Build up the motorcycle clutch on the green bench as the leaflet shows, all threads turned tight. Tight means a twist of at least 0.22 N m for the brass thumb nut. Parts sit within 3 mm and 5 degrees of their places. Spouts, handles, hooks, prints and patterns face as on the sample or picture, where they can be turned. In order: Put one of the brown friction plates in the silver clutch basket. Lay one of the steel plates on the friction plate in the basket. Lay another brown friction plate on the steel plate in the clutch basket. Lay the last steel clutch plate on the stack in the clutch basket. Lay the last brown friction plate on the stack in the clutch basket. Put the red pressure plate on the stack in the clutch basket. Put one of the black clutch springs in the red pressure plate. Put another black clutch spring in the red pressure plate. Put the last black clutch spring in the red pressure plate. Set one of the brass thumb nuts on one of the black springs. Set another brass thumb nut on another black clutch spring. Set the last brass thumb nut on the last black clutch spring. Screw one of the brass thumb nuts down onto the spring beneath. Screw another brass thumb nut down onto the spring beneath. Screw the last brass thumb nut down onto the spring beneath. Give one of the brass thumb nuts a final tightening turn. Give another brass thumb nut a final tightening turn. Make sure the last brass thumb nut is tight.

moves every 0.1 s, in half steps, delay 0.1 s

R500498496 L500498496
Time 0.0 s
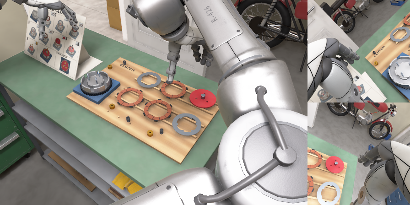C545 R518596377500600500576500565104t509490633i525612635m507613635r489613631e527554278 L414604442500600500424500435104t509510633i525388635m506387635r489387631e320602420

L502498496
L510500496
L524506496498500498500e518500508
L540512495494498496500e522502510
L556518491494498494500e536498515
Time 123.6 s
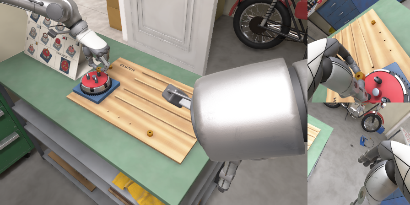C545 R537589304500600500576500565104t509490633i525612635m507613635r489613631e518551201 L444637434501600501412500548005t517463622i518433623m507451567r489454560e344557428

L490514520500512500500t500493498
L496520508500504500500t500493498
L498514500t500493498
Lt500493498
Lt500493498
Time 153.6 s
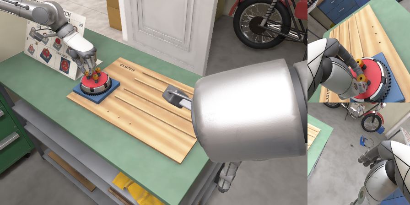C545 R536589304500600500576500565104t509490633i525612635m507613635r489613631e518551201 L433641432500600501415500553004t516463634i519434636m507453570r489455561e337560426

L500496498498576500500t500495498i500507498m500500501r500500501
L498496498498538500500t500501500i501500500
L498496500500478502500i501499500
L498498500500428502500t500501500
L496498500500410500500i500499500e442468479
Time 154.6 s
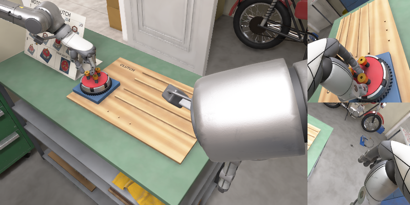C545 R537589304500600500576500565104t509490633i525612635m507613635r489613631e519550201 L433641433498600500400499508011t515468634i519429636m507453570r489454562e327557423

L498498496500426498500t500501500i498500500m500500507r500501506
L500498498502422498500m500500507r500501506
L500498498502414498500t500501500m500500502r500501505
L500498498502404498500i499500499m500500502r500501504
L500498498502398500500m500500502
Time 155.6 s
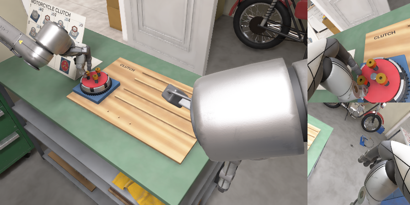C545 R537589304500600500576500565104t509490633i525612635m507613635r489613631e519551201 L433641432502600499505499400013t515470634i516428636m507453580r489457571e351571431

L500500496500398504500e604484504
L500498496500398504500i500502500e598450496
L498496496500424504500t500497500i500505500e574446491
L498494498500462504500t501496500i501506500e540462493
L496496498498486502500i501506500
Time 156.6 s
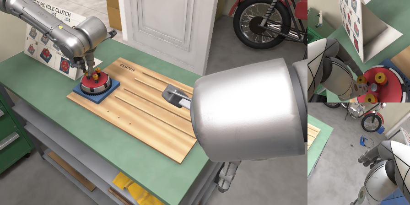C545 R537589304500600500576500565104t509490633i525612635m507613635r489613631e518550201 L433641432500600500578500438006t516466634i517435636m507453580r489457571e371561430

L498498498500514500500t501481494m500500496r500500497
L498498498500550500500t502481494m500500497r500500497
L498498500500584500500t501482494m500500497r500500497e450494501
L498498500500600498500t501481494m500500497r500500497
L498498500500602498500t501481494m500500497r500499497
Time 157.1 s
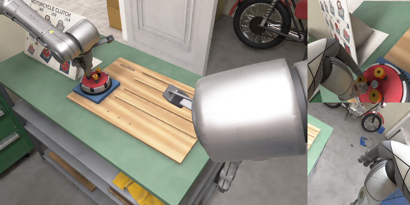C545 R537589304500600500576500566104t509490633i525612635m507613635r489613631e518551201 L433641432499600499544500410005t516465634i517436635m507453574r489457566e361561430

L496498500500602498500t501481494m500500497r500499497e408496490
L496498500500602498500t501481494m500500497r500499497
L498498500500602498500t501481494m500500497
L496498500500602498500t501481494m500499497r500499498
L496498500498604498500t501481494e419484472
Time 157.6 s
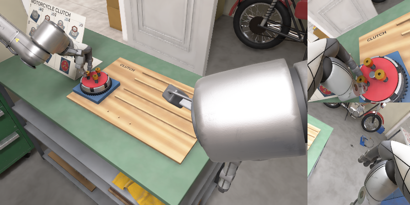C545 R537589304500600500576500565104t509490633i525612635m507613635r489613631e518551201 L433641432498600500453499412005t516465634i517436635m507452570r489456562e336559426

L496498500498600498500t501481494r500498499
L496498502498594496500t501482494
L496500502498588498500t501482494i504520493e490468488
L496498502498576498500t501482494
L498498504498562498500t501483494
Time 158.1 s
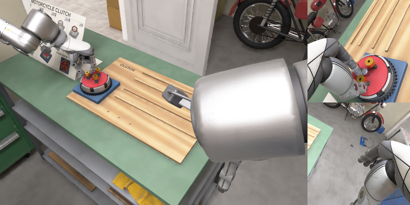C545 R536589304500600500576500565104t509490633i525612635m507613635r489613631e518551201 L433641432499600500402499480005t516464634i518435636m507451568r489453560e329552422

L498498504500556498500t501483494i502521492
L498500504500556500500t501483494e528498511
L498500502500564502500t501483494e524532518
L498498502498570502500t501483494
L498498502498578500500t501483494
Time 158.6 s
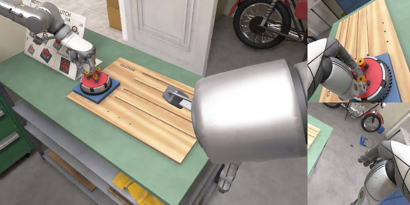C545 R537589304500600500576500565104t509490633i525612635m507613635r489613631e518550201 L433641432499600501407499536005t516464634i517435636m507452568r489453560e335554424

L498498500498590500500t501483494
L500498500498584500500t501491497i502512496
L500498500498554500500t500499500i500501500
L498498500498506502500t500501500i500499500e514498502
L498498502500450502500e472478489
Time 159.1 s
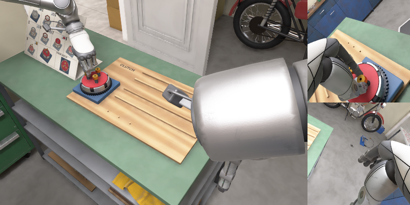C545 R537589304500600500576500566104t509490633i525612635m507613635r489613631e518550201 L433641432501600500445501583006t516465634i517434636m507452568r489453560e345559428

L498498502500416502500t500501500i500500499
L498498502500412500500i500500499
L498500502502418500500t499504500i499497500e460466479
L498498502502426498500t499503500i499497500
L500496498500434498500t500501500i499497500
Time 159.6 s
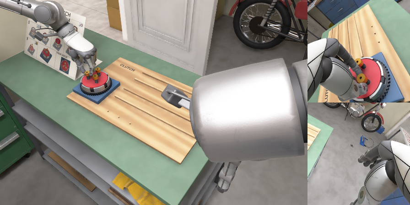C545 R536589304500600500576500565104t509490633i525612635m507613635r489613631e518550201 L433641433498600500404498528011t516468634i517430636m507452568r489453560e333551423

L498498496500440498500t500501500m500500502r500501503
L498498496500438498500m500500504r500502506e478512496
L498498496500432498500i500501500m500501504r500503507
L500498498502426498500i500501500m499501508r500502507
L500498500502416498500m499500505r500501505
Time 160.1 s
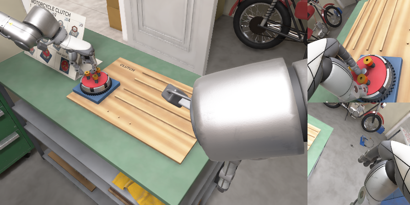C545 R536589304500600500576500565104t509490633i525612635m507613635r489613631e518551201 L432641432498600499405498468013t515469634i516428636m507452572r489456567e328555422

L500498498502406498500m499499504
L500498498502400498500m500500502e564514525
L502498498502398500500m500500502r500500501
L502498498502398502500m500500502
L500500498500396502500m500500502e610506522
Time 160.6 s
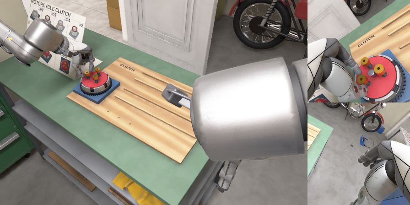C545 R536589304500600500576500565104t509490633i525612635m507613635r489613631e519550201 L433641432501600499465500406012t515469634i516428636m507453578r489457571e344559428

L498498498500396502500m500500502
L498496498500396504500
L498498498500398504500m500500501e602502502
L500498496500398504500t500501501i500502500
L500498496500422504500t500498501i500505500
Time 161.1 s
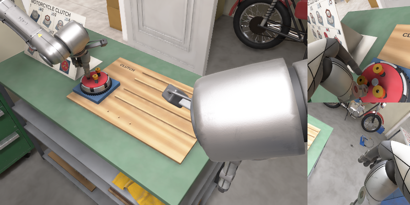C545 R537589304500600500576500565104t509490633i525612635m507613635r489613631e518550201 L433641432502600500557499418013t515469634i516429636m507453580r489457571e367560430

L498498496498458504500t501496501i501506500e542492495
L496496498498484502500t501495500i501507500
L498496498t501494500i501506500
Lt500497499i500503499
Lt501489497i501510496m500500499r500500498
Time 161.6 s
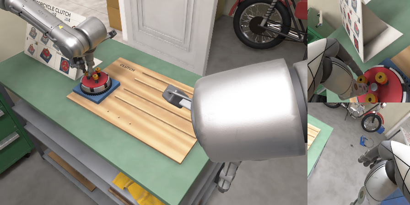C545 R536589304500600500576500565104t509490633i525612635m507613635r489613631e518551201 L433641432500600500578500438007t516466635i517434637m507453580r489457571e372558429

Lt502482494i503517493m500500496r500500497
L498498500500526500500t502479493i504521492r500500497
L498498500500568500500t502480493r500500497
L498498500500594500500t502479493m500500497r500500497e440498503
L498498500500600498500t502480493m500500497r500500497
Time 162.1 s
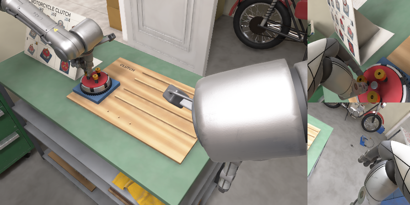C545 R537589304500600500576500566104t509490633i525612635m507613635r489613631e518550201 L433641432499600499554500416005t516465634i519436636m507453576r489457567e365558430

L498498500500602498500t502479493m500500497r500500497
L498498500500602498500t502479493m500500497r500499497e402498490
L498498500500602498500t502479493m500500497r500499497
L498498500498602498500t502479493m500500497r500499497
L498498502498602498500t503479493m500500497r500499498
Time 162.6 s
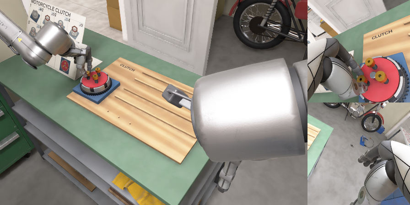C545 R536589304500600500576500565104t509490633i525612635m507613635r489613631e518550201 L433641432498600500463499407005t516465634i519436636m507453571r489456563e340558427

L498498500498600496500t503480493m500499497e427486473
L498498500498596496500t503479493r500498499
L498498500498590498500
L498498500496582498500e500468492
L498498500496568498500
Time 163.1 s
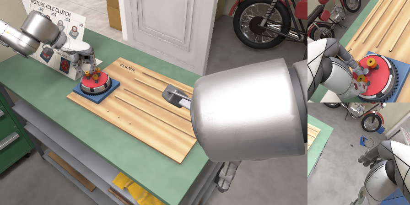C545 R536589304500600500576500565104t509490633i525612635m507613635r489613631e518551201 L433641432499600500404499471005t516464634i519435636m507452568r489453560e329552422

L498498502498556498500
L498498502500552500500
L498498502500554500500e526504510
L498498502500562500500e518538518
L498500500498570502500e524550522
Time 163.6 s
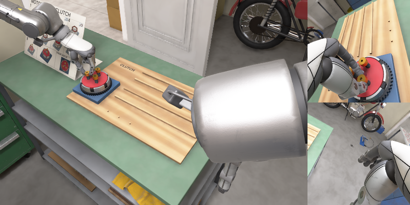C545 R537589304500600500576500565104t509490633i525612635m507613635r489613631e518551201 L433641432500600501403500525004t516464634i519435636m507452568r489453560e334551423

L498498500498580502500
L500498500498592500500
L500498498498580500500t502491497i500511496
L498498498498550502500t500501500i500501500e548516513
L498498498500500502500i501500500
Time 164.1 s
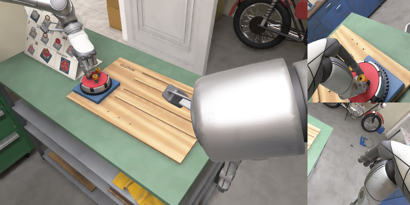C545 R537589304500600500576500565104t509490633i525612635m507613635r489613631e518551201 L433641432501600500443501582005t516464634i518434636m507452568r489453560e345559428

L498498500500444502500t500501500i501500500
L498498500500416502500i500499500e446472481
L496498502500412500500t500501500
L498498502502418500500t499504500i499496500m500500501e462464479
L498498500502428498500i498496499m500501506r500502505
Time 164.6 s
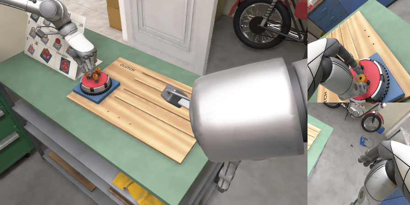C545 R536589304500600500576500565104t509490633i525612635m507613635r489613631e518551201 L432641432499600500408499540008t516466634i519431636m507452568r489453560e334552424

L500498498500436498500r500503507
L500498496500440498500i498500499m500500506r500503507
L498498496500438498500m500500506r500501506e480516498
L498500496500432498500m500500506r500500504
L498498498502426498500m500501504
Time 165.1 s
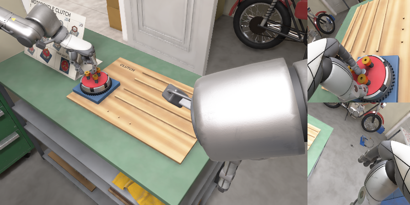C545 R536589304500600500576500565104t509490633i525612635m507613635r489613631e518550201 L432641432499600499402498481013t515469634i516428635m507453576r489457569e328553422

L500498500502414498500m500500502
L502498500502404498500m500500501r500500501e540520521
L500498498502400500500
L500498498502398500500e585510528
L500500498502396502500
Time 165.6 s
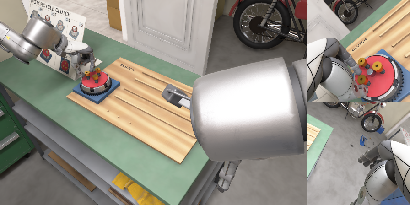C545 R536589304500600500576500565104t509490633i525612635m507613635r489613631e519550201 L433641432500600499449499414013t515469634i516428635m507453580r489456571e339559427

L500498498502396502500
L498498498500396502500e610502514
L498498498500398504500
L500498498500398504500
L500498496500398504500t500499500e590500498
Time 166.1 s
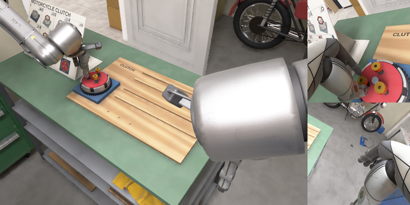C545 R537589304500600500576500565104t509490633i525612635m507613635r489613631e518550201 L433641432502600500542499409013t515470634i516428635m507453580r489456571e364560430

L498498496498424504500t501496500i500504500
L498496496498462504500t501495500e538490495
L498496498500488502500t501495500i500504500
L498498498t500501500i501505500
hold
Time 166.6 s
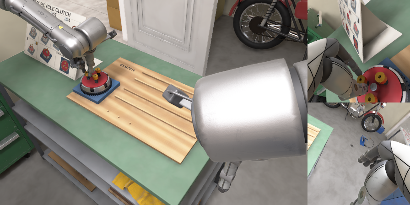C545 R537589304500600500576500565104t509490633i525612635m507613635r489613631e518550201 L433641432500600500578500437008t516467635i516432635m507453580r489456571e372558429

Lt500498499i500501500
Lt501489497i501507497m500500499r500500499
L498498500500530500500t502482495i502514495m500500497r500500497
L498498500500570500500t502478493i503519493
L496498500500594500500t502479493m500500496r500500497e436498503
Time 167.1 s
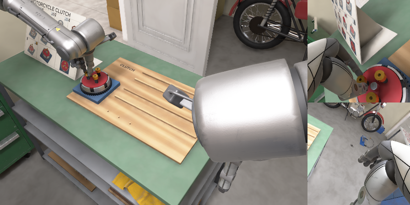C545 R537589304500600500576500565104t509490633i525612635m507613635r489613631e518551201 L433641432500600500560500420005t516465634i517435635m507453577r489456569e368558430

L496498500500602498500t502480493m500500497r500500497
L496498500498602498500t502480493m500500497r500500497
L496498502498602498500t502480493m500500497r500500497e400498488
L498500502500604498500t501480493m500500497r500499497
L498498500500604498500t502480493m500500497r500499497
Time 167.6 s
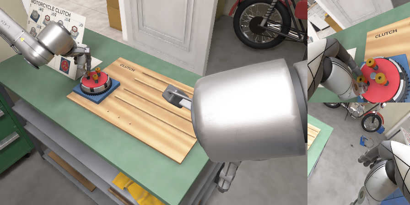C545 R537589304500600500576500565104t509490633i525612635m507613635r489613631e518550201 L433641432499600499470499404005t516465634i517436635m507453573r489456565e344558428

L496498500500602498500t501480493m500500497r500499497e412490474
L496500502498602498500t501480493m500500497r500499497
L496498502498598498500t501480493m500500497
L496498502498590498500t501480493m500499498r500499499
L496500502498582498500t501481494r500499499e504468492
